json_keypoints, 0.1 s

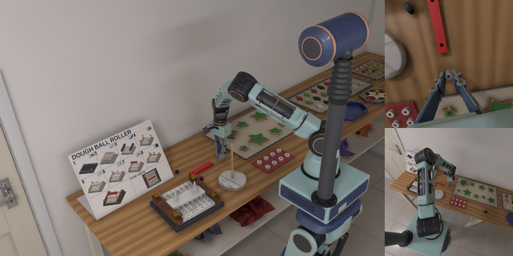R 578 27 33, 1 1 -100, 100 7 1, 19. Base. Camera -659 1147 1210, 68 -52 -52, -64 -77 -6
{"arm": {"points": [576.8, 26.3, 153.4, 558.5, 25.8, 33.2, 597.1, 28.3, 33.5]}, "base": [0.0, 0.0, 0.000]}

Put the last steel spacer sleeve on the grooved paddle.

{"arm": {"points": [577.4, 27.1, 162.4, 564.6, 26.9, 42.2, 592.3, 28.8, 42.5]}, "base": [0.0, 0.1, 0.000]}
